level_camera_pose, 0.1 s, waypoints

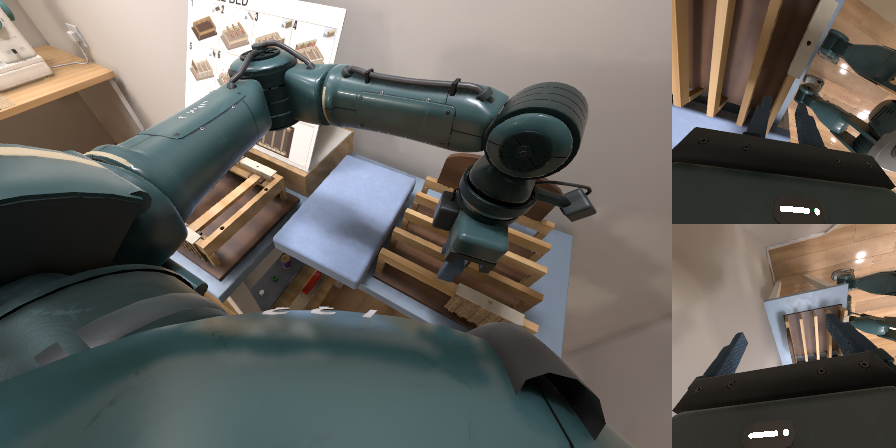R 490 114 233, 1 100 0, -52 0 -86, 110. L 163 333 196, 0 100 0, -37 0 -93, 34. Base. Head 31 52. Camera 464, 0 78 62, 100 0 0
R623529308501600500448500414110 L541583299500600500463500407034 B500500500 E500500

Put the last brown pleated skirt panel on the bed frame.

R623529308501600501448501414110 L555586290501600500449500414034 E499499
